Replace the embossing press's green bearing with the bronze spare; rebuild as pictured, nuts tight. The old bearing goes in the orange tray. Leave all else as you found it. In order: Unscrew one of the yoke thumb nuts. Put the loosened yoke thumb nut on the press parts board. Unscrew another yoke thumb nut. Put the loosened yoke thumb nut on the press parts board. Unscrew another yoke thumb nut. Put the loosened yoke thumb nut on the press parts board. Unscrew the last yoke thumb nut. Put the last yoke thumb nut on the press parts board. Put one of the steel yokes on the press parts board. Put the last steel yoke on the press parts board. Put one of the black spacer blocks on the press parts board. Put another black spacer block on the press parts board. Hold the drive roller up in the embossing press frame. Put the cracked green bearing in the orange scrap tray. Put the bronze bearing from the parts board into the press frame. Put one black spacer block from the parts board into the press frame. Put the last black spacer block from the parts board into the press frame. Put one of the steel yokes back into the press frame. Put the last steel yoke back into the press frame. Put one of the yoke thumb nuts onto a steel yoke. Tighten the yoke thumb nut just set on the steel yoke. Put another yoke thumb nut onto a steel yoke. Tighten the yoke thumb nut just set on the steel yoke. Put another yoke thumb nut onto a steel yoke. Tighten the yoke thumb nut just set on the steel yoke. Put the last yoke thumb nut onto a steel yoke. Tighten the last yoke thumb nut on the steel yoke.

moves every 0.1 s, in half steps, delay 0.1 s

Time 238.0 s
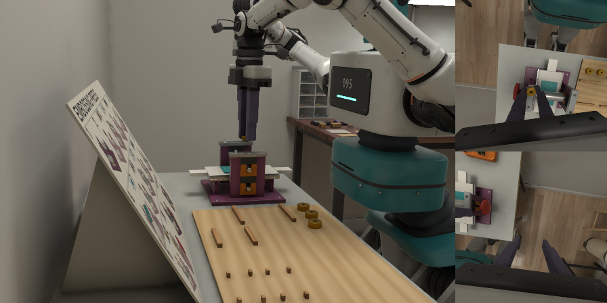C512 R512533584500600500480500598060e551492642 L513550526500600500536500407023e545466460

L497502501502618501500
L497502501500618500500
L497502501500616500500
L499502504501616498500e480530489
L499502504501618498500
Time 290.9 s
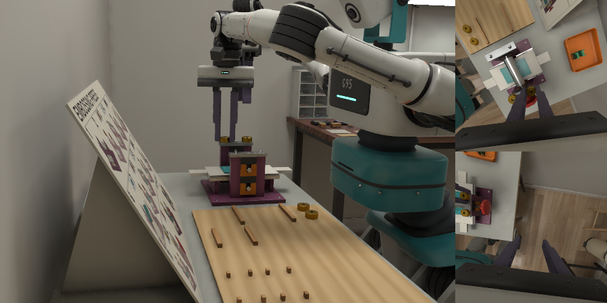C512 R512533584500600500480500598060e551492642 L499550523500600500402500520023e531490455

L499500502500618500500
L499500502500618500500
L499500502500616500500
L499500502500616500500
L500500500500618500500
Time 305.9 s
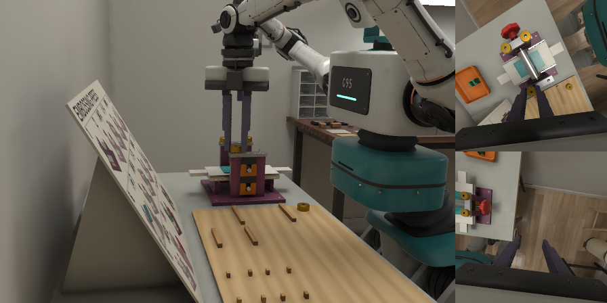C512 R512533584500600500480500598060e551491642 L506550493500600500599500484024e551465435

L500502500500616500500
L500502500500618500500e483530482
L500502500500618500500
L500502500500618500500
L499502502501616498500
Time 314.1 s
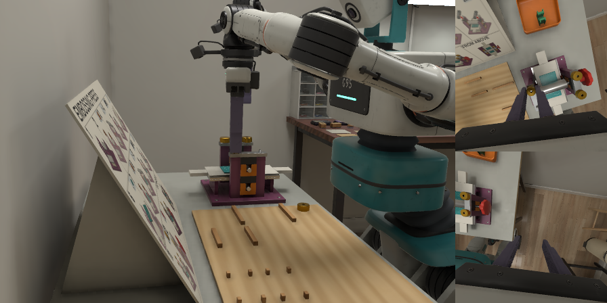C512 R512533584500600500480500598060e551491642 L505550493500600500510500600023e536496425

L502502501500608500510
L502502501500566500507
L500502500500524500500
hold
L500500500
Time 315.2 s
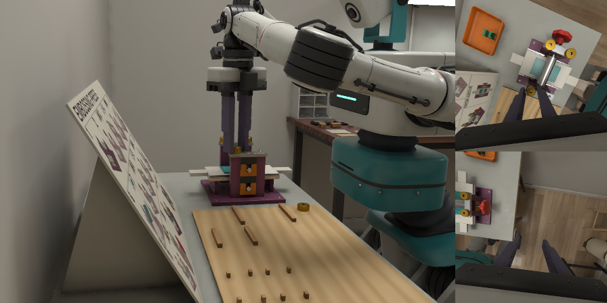C512 R512533584500600500480500598060e551491642 L505550493500600500571500570030e534500425

L500500500500384500500
L500500500500382500500
L500500500500382500500
L500498500500384500500e509476499
L500500500500384500500
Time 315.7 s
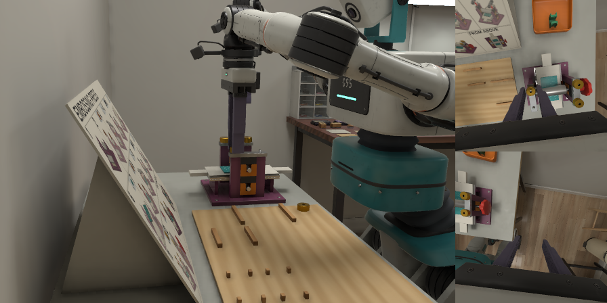C512 R512533584500600500480500598060e551491642 L506550493500600499469500595030e536495425

L500500500502382501500
L500500500502382501500
L500500500500384500500e510476501
L499500502500384500500
L502500501500382500500
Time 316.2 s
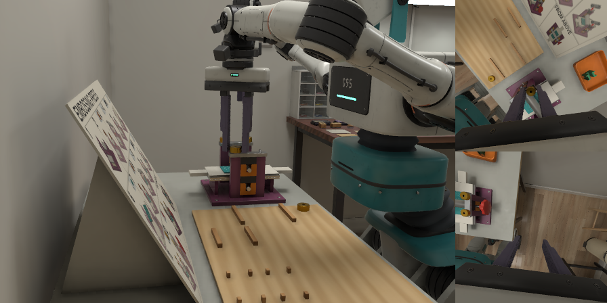C512 R512533584500600500480500598060e551491642 L505550493500600499401500513030e538489425

L500500500502382501500e514472503
L500500500500384500500
L500498500500384500500
L500500500500382500500
L500500500500382500500e515468507
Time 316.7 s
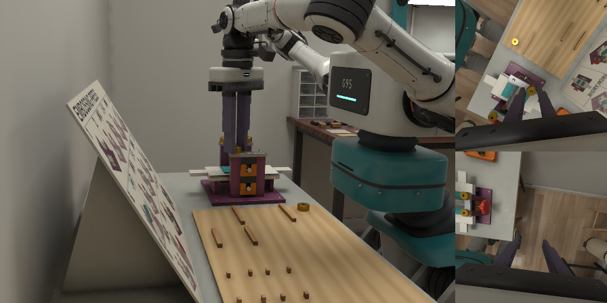C512 R512533584500600500480500598060e551492642 L505550493500600500446500416030e541482427

L500498500500384500500
L500500500499384502500
L500502500499384502500
L500500500500384500500
L500498500500382500500e521466520
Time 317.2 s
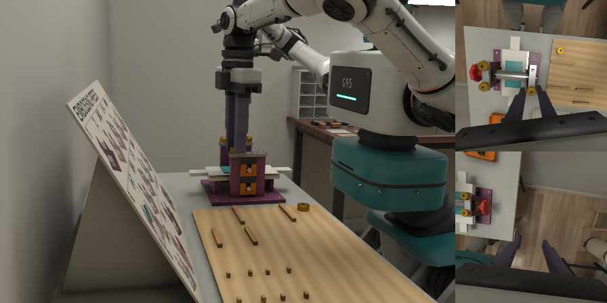C512 R512533584500600500480500598060e551491642 L506550493500600500552500415030e545473430

L500498500500382500500
L500500500500392500469
L500500500500434500500
L500500500500478500500
hold
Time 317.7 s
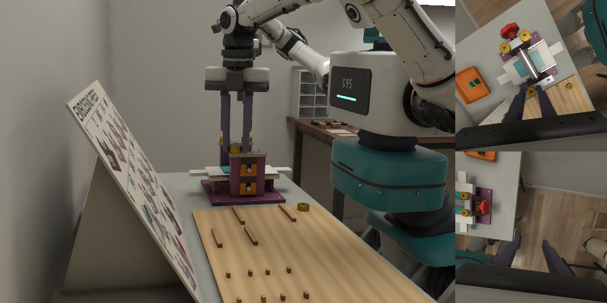C512 R512533584500600500480500598060e551491642 L505550493500600500599500484030e550466434

hold
hold
L500500500500508500500
L500500500500550500500
L500500500500594500500
L500500500500614500500e483528482
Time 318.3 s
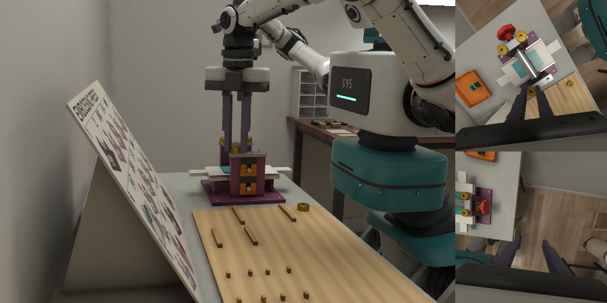C512 R512533584500600500480500598060e551492642 L506550493500600500595500468023e549467433

L500500500500616500500
L500500500500616500500
L500500500501618498500
L500500500501618498500
L499500502500616500500e486526491
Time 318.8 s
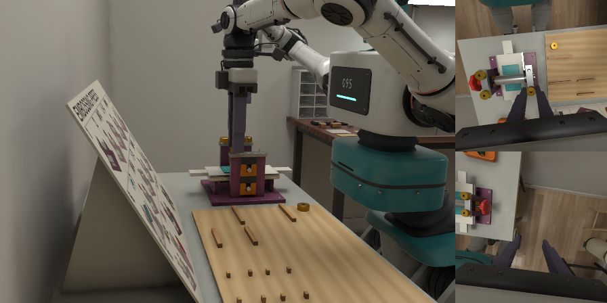C512 R512533584500600500480500598060e551492642 L506550493500600500514500401023e544476428

L499500502500616500500
L499500502500618500500
L499500502500618500500
L499500502500616500500e491522495
L499500502500616500500
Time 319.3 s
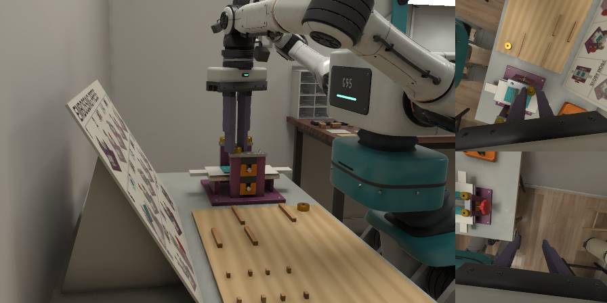C512 R512533584500600500480500598060e551491642 L506550492500600500416500445023e540484426

L499500502500618500500
L499500502500618500500
L499500502500618500500
L499500502500618500500e494516498
L499500502500616500500
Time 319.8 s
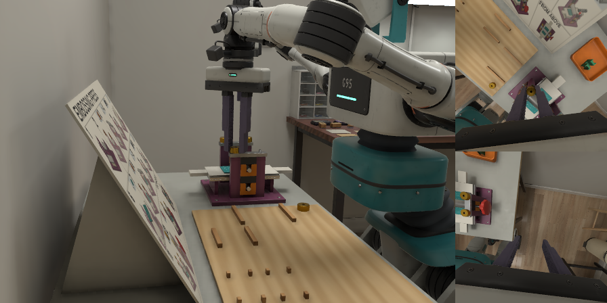C512 R512533584500600500480500598060e551491642 L505550492500600500414500552023e537491425

L499500502500616500500
L499500502500618500500
L500500500500618500500
L500500500500618500500
L500500500500618500500e495512503
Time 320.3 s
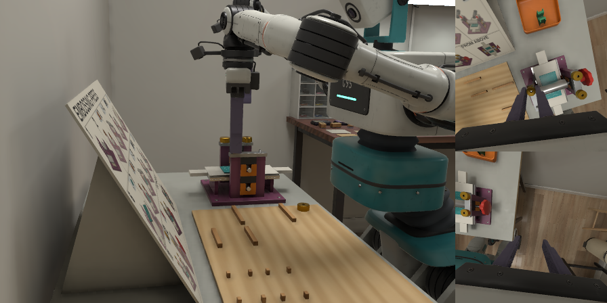C512 R512533584500600500480500598060e551491642 L505550493500600500510500600023e535497425

L500500500500608500510
L500500500500566500508
L500500500500524500500
hold
hold
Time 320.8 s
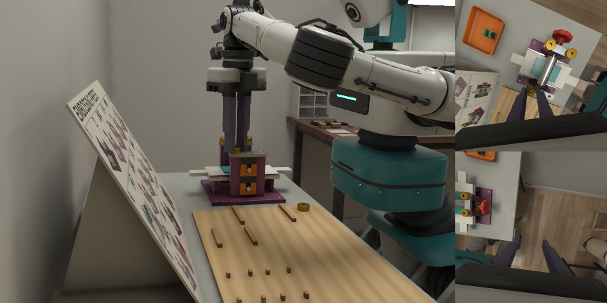C512 R512533584500600500480500598060e551491642 L505550493500600500575500566031e534500425

hold
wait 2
L500500500500450500500
L500500500500400500500
L500500500500384500500
L500500500500382500500e509474499
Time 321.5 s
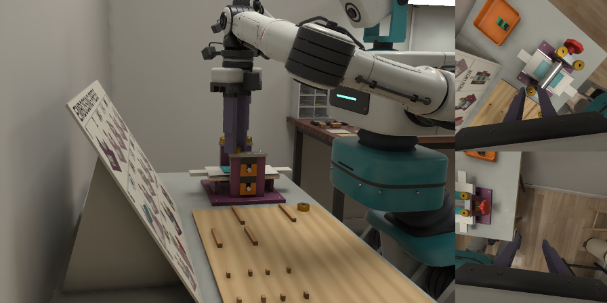C512 R512533584500600500480500598060e551491642 L505550493500600500546500589031e535499425

L500500500500382500500
L502498501500382500500
L500500500500382500500
L500500500500384500500
L500500500502384501500e511474499
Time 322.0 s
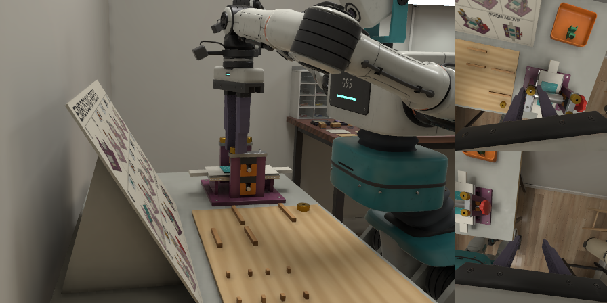C512 R512533584500600500480500598060e551491642 L506550493500600499439500579031e537493425

L500500500502384501500
L500500500500382500500
L500500500500382500500
L499498502500384500500
L500500500500384500500e513472504
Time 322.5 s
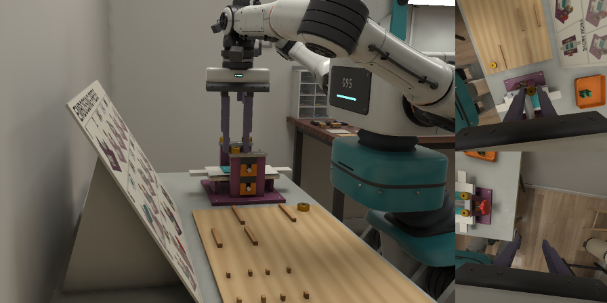C512 R512533584500600500480500598060e551491642 L505550493500600500402500479031e539486426

L500500500502382501500
L500500500500382500500
L500500500500384500500
L500500500499384502500
L500498500500384500500e517466512
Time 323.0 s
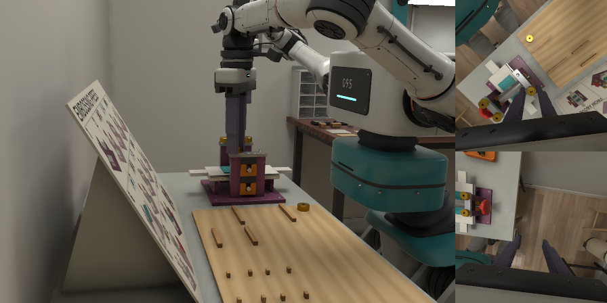C512 R512533584500600500480500598060e551491642 L505550493500600500476500403031e542479427

L500498500500384500500
L500500500500382500500
L502500501500382500500
L500500500500384500500
L500500500500392500469e520466523
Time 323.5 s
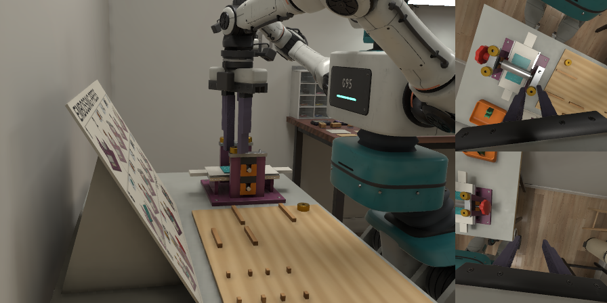C512 R512533584500600500480500598060e551491642 L506550493500600500578500437031e547471431

L500500500500432500500
hold
L500500500500498500500
hold
hold
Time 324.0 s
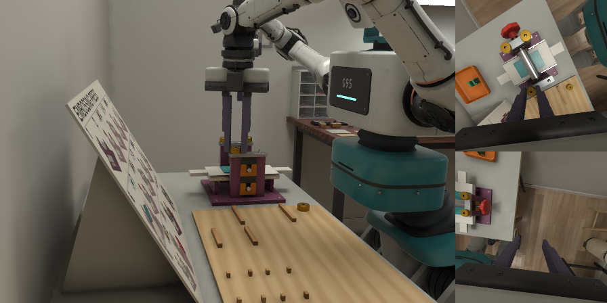C512 R512533584500600500480500598060e551491642 L506550493500600500599500484024e550466434

L500500500500508500500
L500500500500550500500
L500500500500594500500
L500500500500614500500
L500500500500618500500
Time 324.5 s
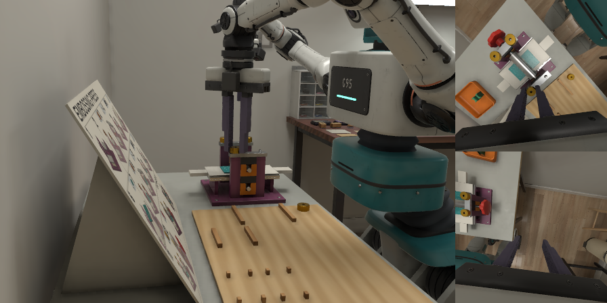C512 R512533584500600500480500598060e551491642 L506550493500600500586500449023e548469432

L500500500500616500500
L500500500500616500500
L500500500500618500500e486526491
L499500502500618500500
L499500502500616500500
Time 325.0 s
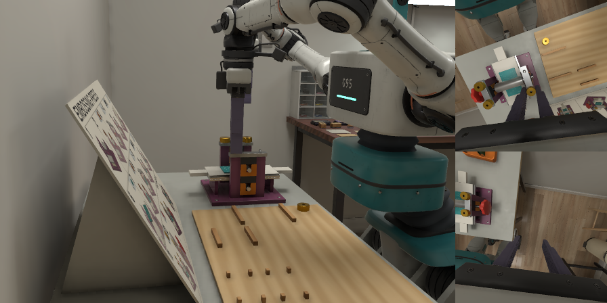C512 R512533584500600500480500598060e551491642 L506550493500600500491500400023e543478427

L499500502500616500500
L499500502500618500500
L499500502500618500500e490522499
L499500502500616500500
L499500502500616500500
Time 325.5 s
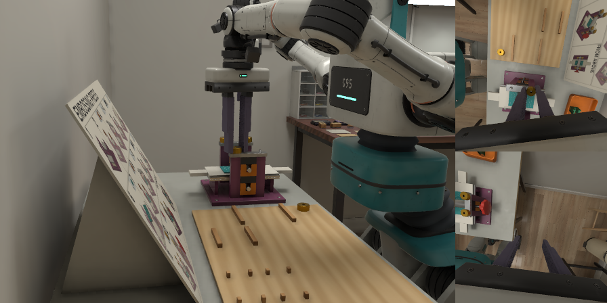C512 R512533584500600500480500598060e551492642 L506550492500600500406500465023e540486425

L499500502500618500500
L499500502500618500500e492518499
L499500502500618500500
L501500503500618500500
L501500503500618500500
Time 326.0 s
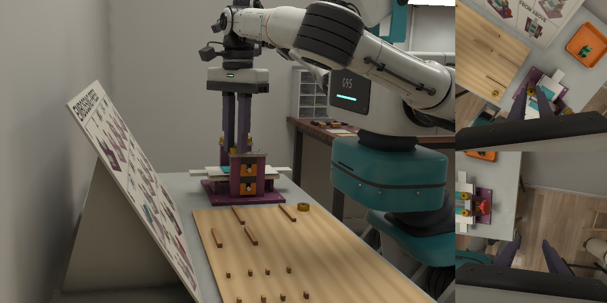C512 R512533584500600500480500598060e551491642 L505550492500600500428500569023e537492425

L501500503500618500500
L502500501500616500500e495512503
L502500501500616500500
L502500501500618500500
L502500501500610500510
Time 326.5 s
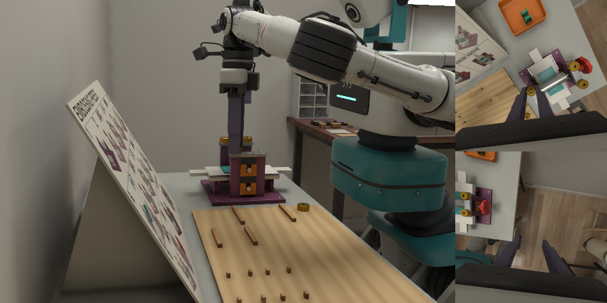C512 R512533584500600500480500598060e551492642 L505550493500600500531500595023e535498425

L500500500500568500507
hold
hold
L500500500500500500500
hold
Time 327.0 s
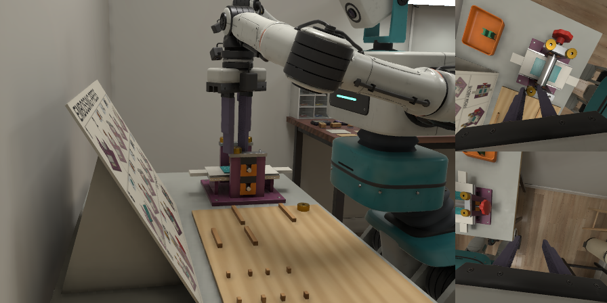C512 R512533584500600500480500598060e551491642 L505550493500600500575500566030e534500425

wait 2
L500500500500452500500
L500500500500402500500
L500500500500388500500e507478498
L500500500500388500500
L500498500500386500500
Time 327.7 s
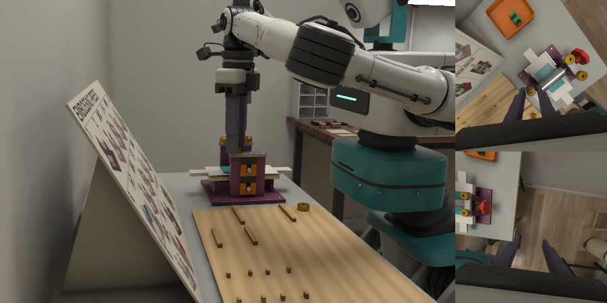C512 R512533584500600500480500598060e551491642 L505551493500600500527500596030e535498425

L500500500500386500500
L500500500500386500500
L500500500502386501500e509476499
L500500500502386501500
L500500500500386500500
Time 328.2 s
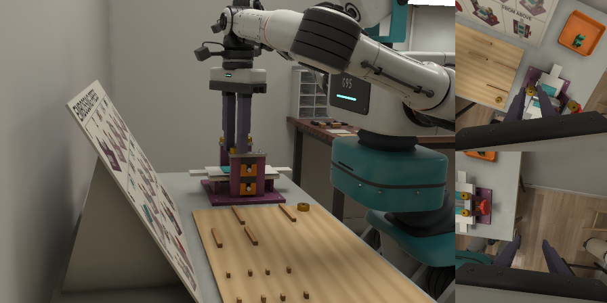C512 R512533584500600500480500598060e551491642 L505550493500600500426500568030e537492425

L502500501500386500500
L500498500500388500500e512474502
L500500500500388500500
L499500502500386500500
L500500500502386501500
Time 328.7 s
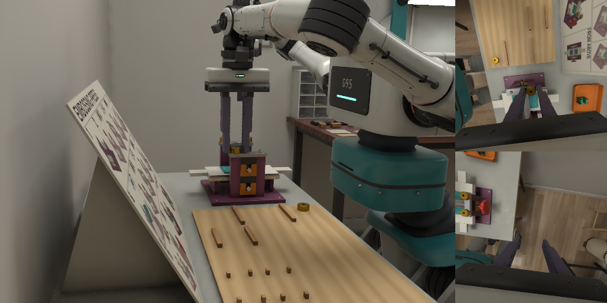C512 R512533584500600500480500598060e551492642 L505550493500600499406500466030e539486426

L501500498500386500500e514472503
L500498500500386500500
L499498502499388502500
L500500500500388500500
L500500500500394500469
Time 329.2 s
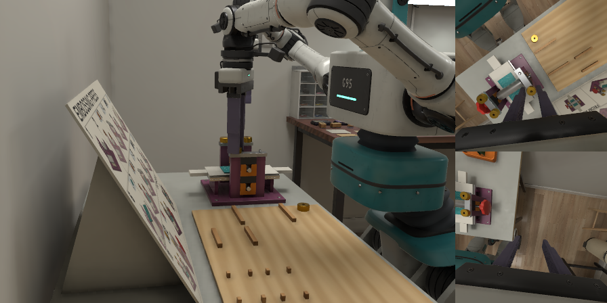C512 R512533584500600500480500598060e551491642 L505550493500600500487500401030e543479428

L500500500500434500500
hold
L500500500500498500500e503492503
hold
hold
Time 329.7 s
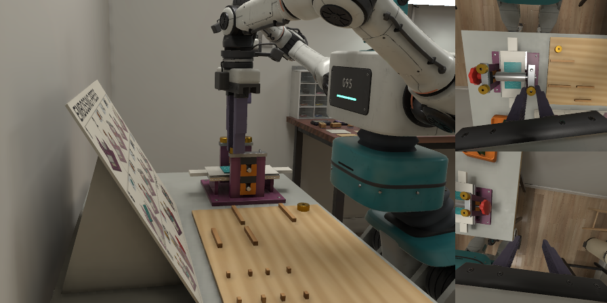C512 R512533584500600500480500598060e551491642 L505550493500600500537500407023e544475429

L500500500500508500500
L500500500500550500500
L500500500500594500500
L500500500500614500500
L500500500500618500500
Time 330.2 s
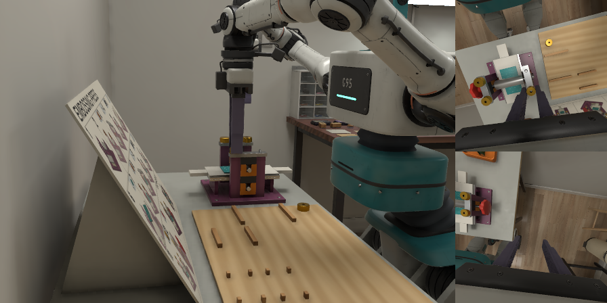C512 R512533584500600500480500598060e551491642 L505550493500600500500500400023e543478428

L500500500500616500500e489524494
L500500500500616500500
L500500500500618500500
L500500500500618500500
L500500500500616500500
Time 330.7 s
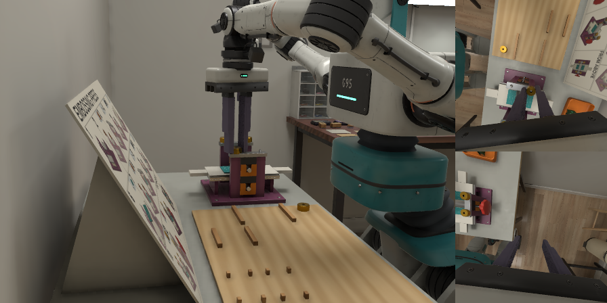C512 R512533584500600500480500598060e551491642 L505550493500600500410500457023e540486426

L500500500500616500500e492520499
L500500500500618500500
L500500500500618500500
L500500500500618500500
L500500500500618500500e493516502
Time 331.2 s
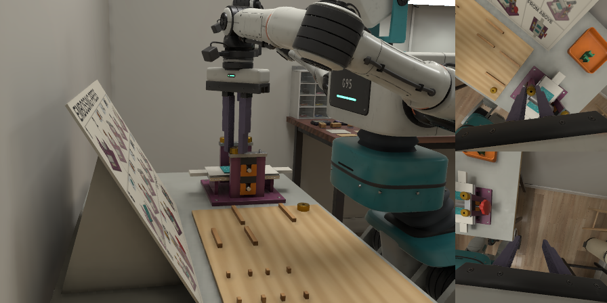C512 R512533584500600500480500598060e551492642 L506550493500600500422500562023e537493425

L500500500500618500500
L500500500500614500500
L500500500500596500500
L500500500500578500500
L500500500500570500500
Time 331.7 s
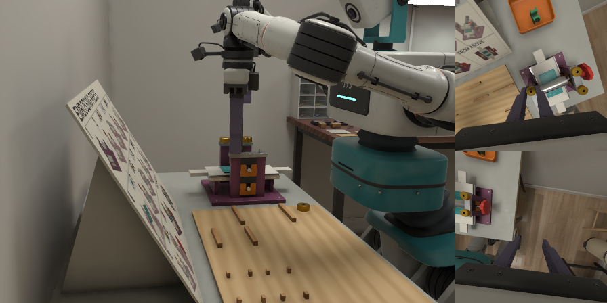C512 R512533584500600500480500598060e551491642 L506550493500600500515500599023e535498425

L500500500500568500500
L500500500500568500500e497504503
L500500500500564500500
L500500500500540500500
hold
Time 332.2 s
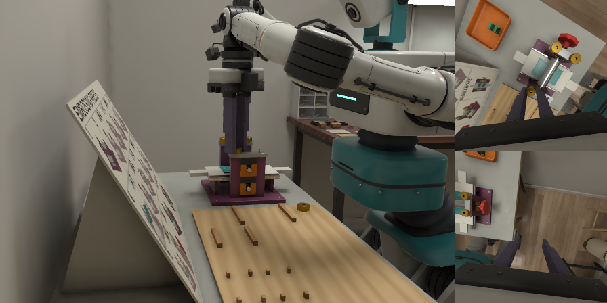C512 R512533584500600500480500598060e551491642 L505550493500600500570500571023e534500425

hold
L500500500500504500515
hold
hold
hold
hold
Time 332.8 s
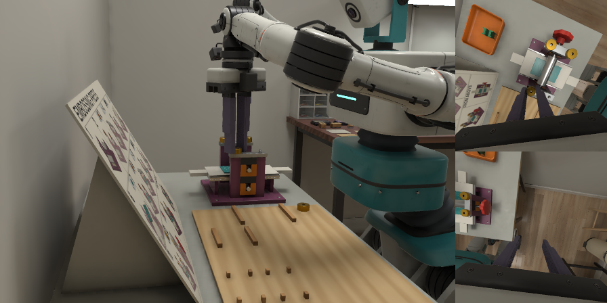C512 R512533584500600500480500598060e551491642 L505550493500600500574500567029e534500425

hold
hold
hold
L502480501500498500500
L505462497500490500500
L523466489500460500500e522454486
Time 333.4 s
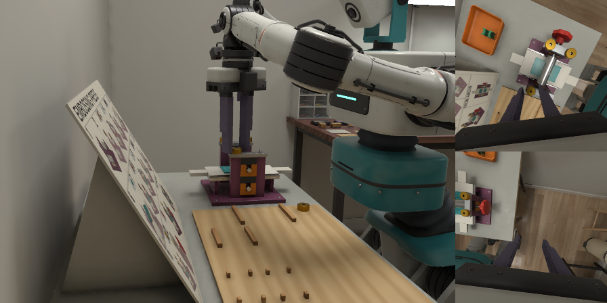C512 R512533584500600500480500598060e551491642 L506549493500600500575500567038e534500426

L541480478500430500500e534448467
L553490474500414500500e536464462
L558498473500406500500
L556502472500404500500
L556502472501404498500
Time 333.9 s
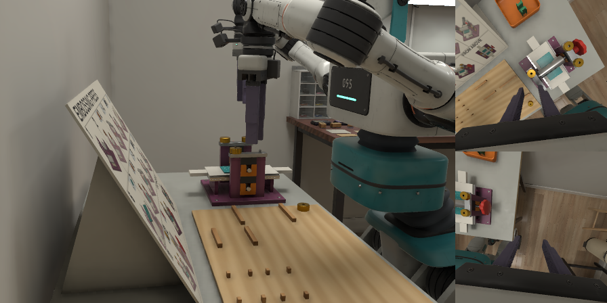C512 R512533584500600500480500598060e551492642 L517544487499600500519500598038e542490418

L553508476501404498500e537478466
L548518478501404498500e537478470
L541528480501404498500e532486475
L534540482501404498500e522502478
L530548485501404498500e515508480
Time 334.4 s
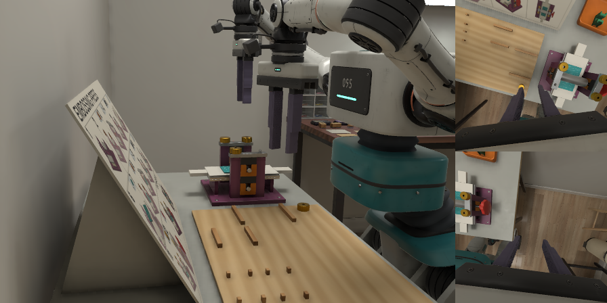C512 R512533584500600500480500598060e551491642 L530548480499600500434500575038e552485408

L528552486500404500500
L528554486500404500500
L527554488500406500500
L523544489500418500500e511498491
L516534491500438500500e511496493
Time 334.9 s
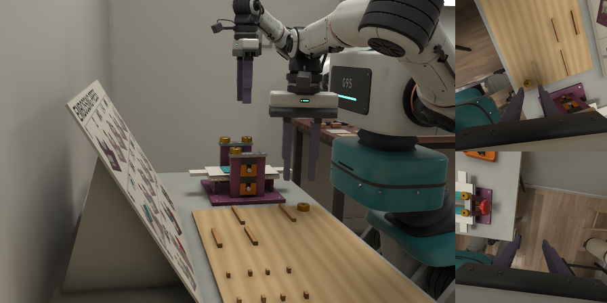C512 R512533584500600500480500598060e551491642 L538562476500600500400500493038e556486404

L509518497500466500500
L503506499500488500500
hold
hold
L500514500
